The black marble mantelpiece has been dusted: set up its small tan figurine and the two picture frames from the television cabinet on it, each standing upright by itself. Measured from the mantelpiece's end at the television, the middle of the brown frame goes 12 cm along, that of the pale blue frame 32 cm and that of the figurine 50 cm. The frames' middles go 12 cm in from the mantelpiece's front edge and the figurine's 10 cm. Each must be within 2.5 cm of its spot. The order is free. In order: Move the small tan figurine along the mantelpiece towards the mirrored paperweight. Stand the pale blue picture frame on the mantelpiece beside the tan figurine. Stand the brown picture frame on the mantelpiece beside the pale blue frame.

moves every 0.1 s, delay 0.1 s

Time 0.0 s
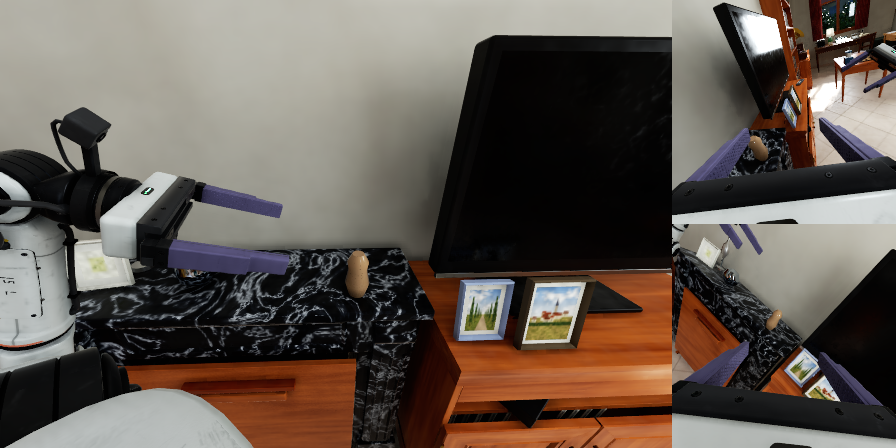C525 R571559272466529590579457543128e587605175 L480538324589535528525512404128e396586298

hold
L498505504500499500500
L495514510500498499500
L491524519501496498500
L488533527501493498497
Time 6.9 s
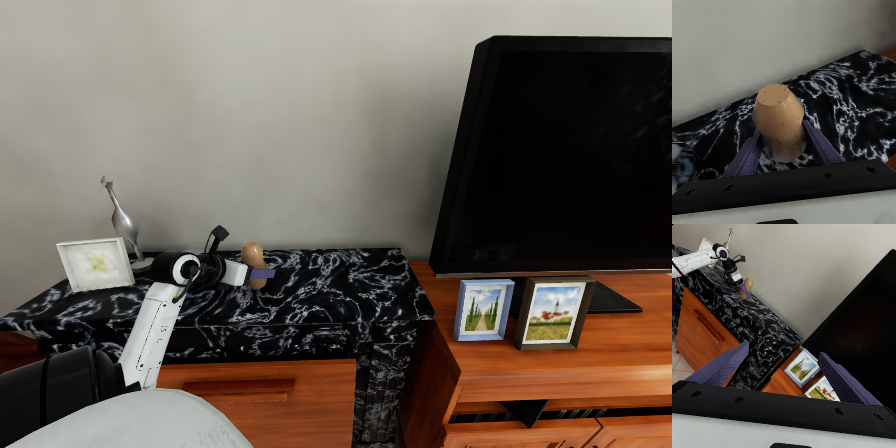C525 R571559272466529590579457543128e587605175 L444605388529560575593499464067e417612279

L500509500
hold
hold
L501500500500500500534
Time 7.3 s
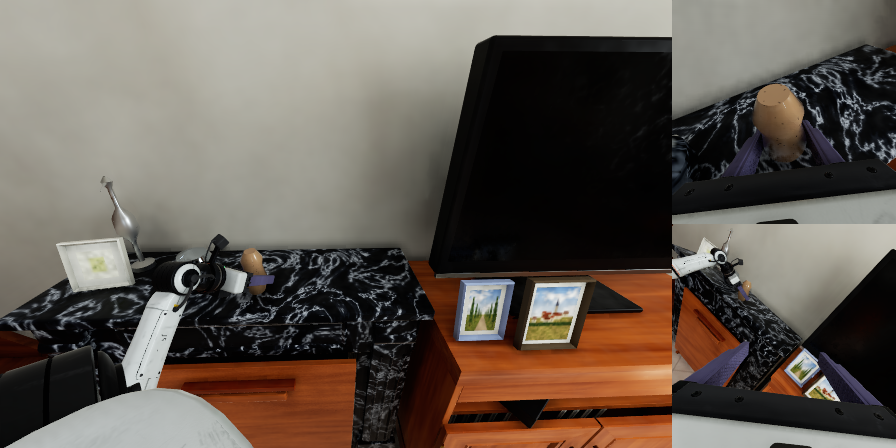C525 R571559272466529590579457543128e587605175 L443610388529559575593499464067e418613276

hold
hold
hold
hold
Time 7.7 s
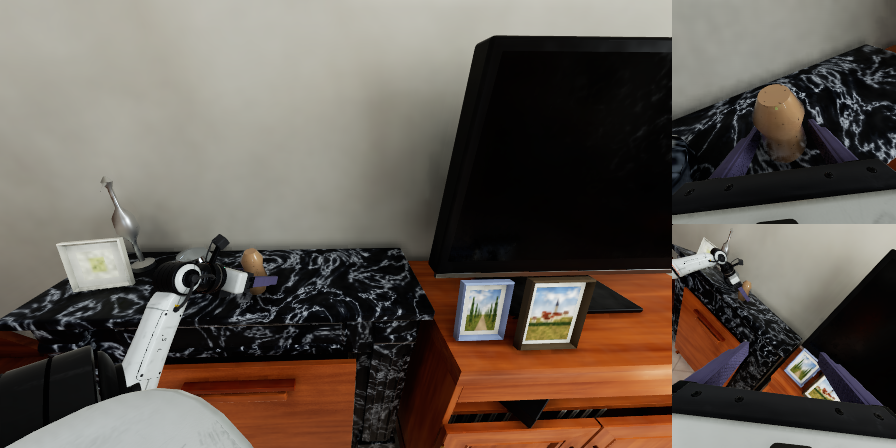C525 R571559272466529590579457543128e587605175 L443610388529559575593499464098e419613276

hold
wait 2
L498491495
L496481490500500500505
L494470484e493496506
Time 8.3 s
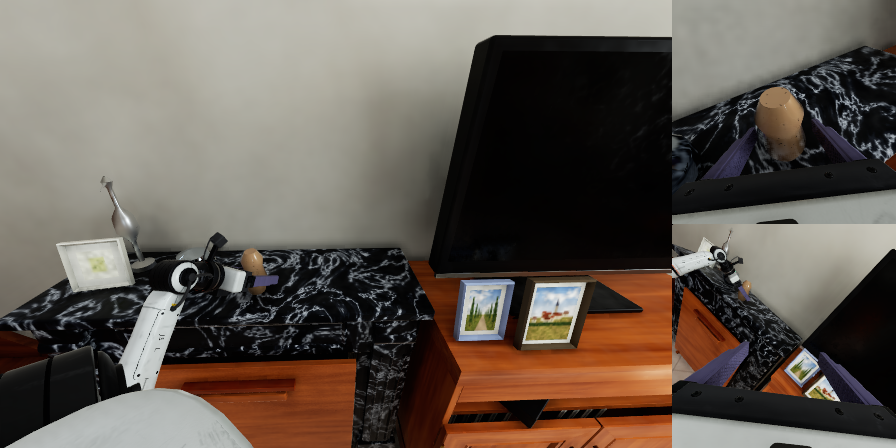C525 R571559272466529590579457543128e587605175 L443607386529559575593499464101e418612276

L492461480500500500508
L491457478
L492456477499500500504
L494457477
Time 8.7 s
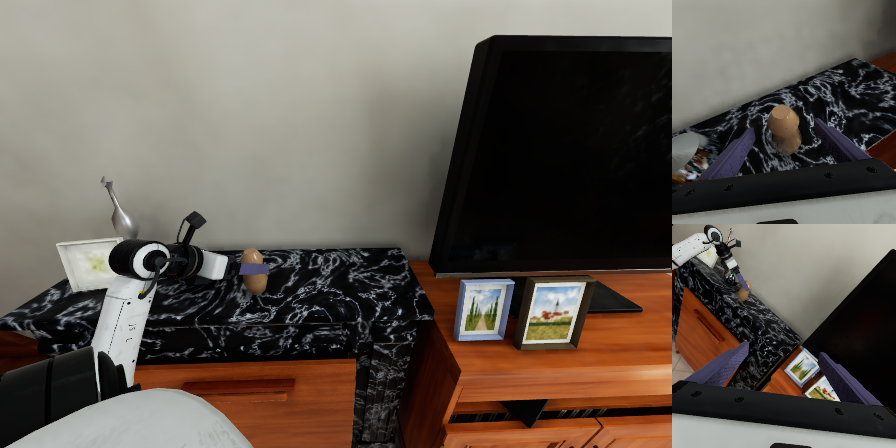C525 R571559272466529590579457543128e587605175 L440592379529559575593499464109e413609280

L499460479e475478515
L511470483500504499500e470474506
L526481488499508497495e478479506
L541493493498511496500
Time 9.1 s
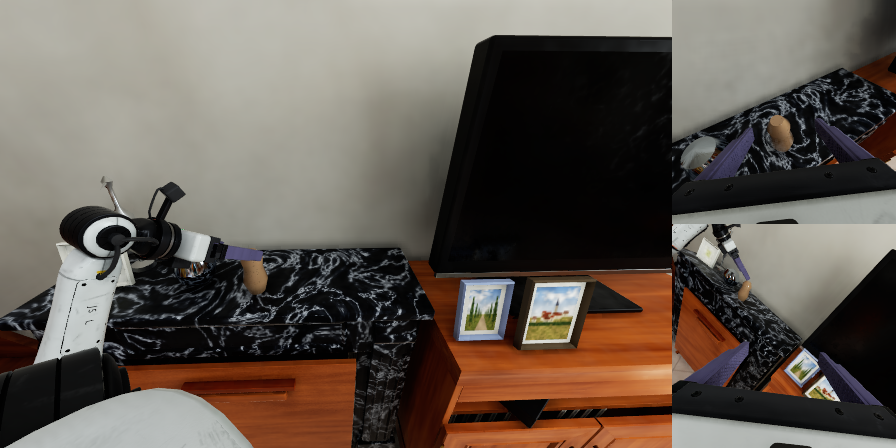C525 R571559272466529590579457543128e587605176 L442574369533559574592498461113e403600286

L551501497498512496491
L554503498498512496500
L555503498499512496496
L555504498499513495500
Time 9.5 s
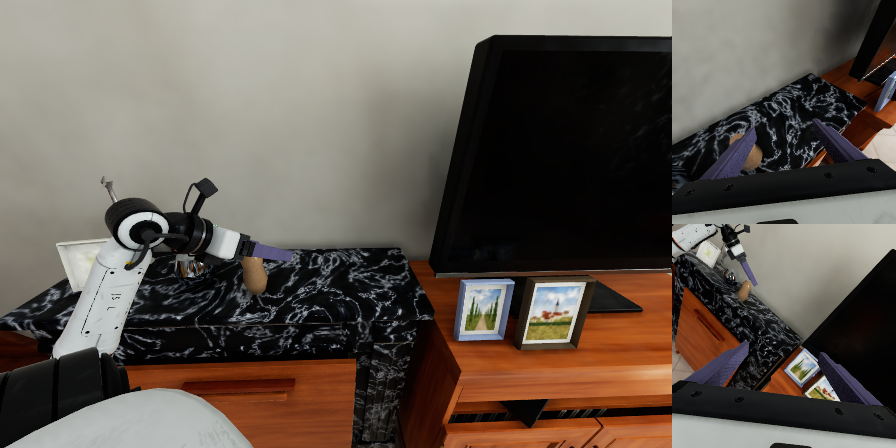C525 R571559272466529590579457543128e587605175 L464574367548559565583491446100e401596292

L555504497498513495497
L555503497498513495500
L554502498499513495496
L554502497499513495500
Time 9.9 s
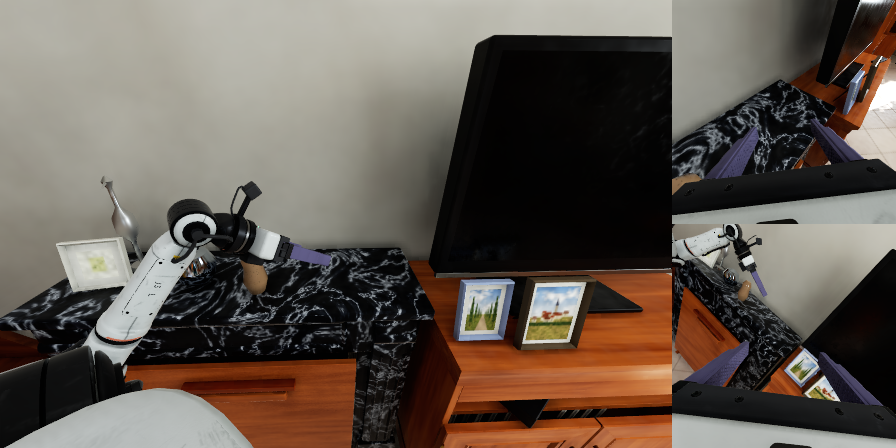C525 R571559272467529590579457543128e587605175 L489576366564557552570484431093e403592300

L554502497498513495496
L554502498498513495500
L554502498499513496496
L554501497500513498500e522488529
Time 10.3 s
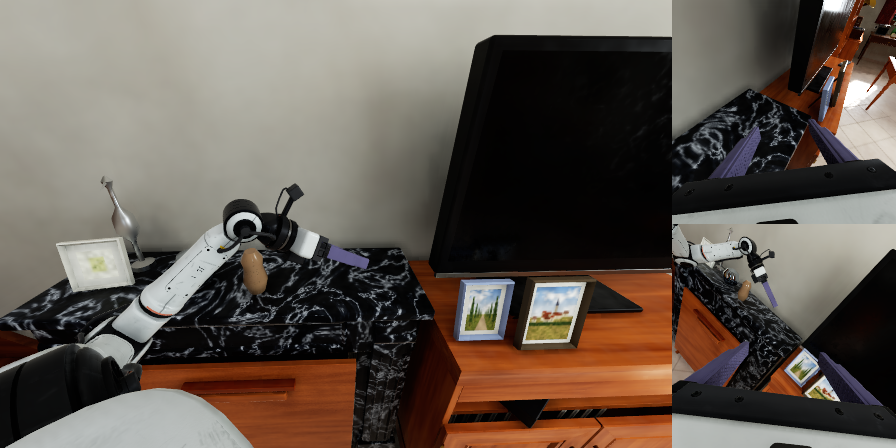C525 R571559272467529590579457543128e587605175 L513577364576555536555478419085e407586312

L553501497501513499495e531493528
L553501498501513499500e538499525
L553501498501513499496e545504521
L553500498501513499500e550505518
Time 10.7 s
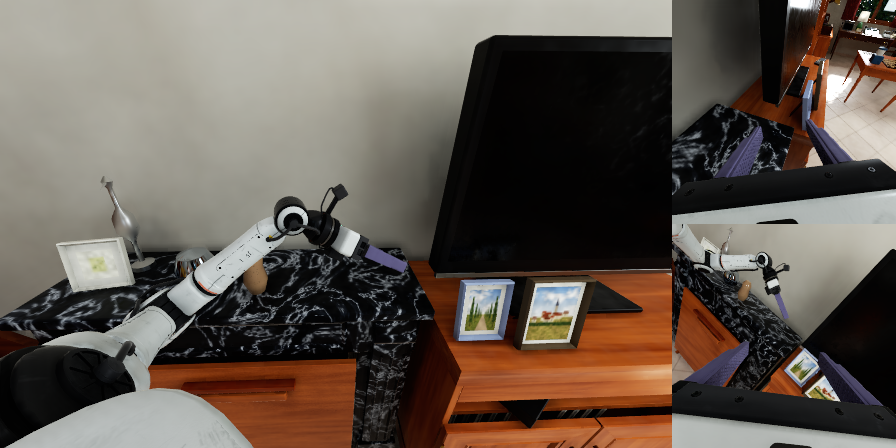C525 R571559272467529590579457543128e587605175 L536578363582554521537478410076e420582325

L554500498501513499496
L554501497501513499500
L553503497501512500496
L550506497501511500500
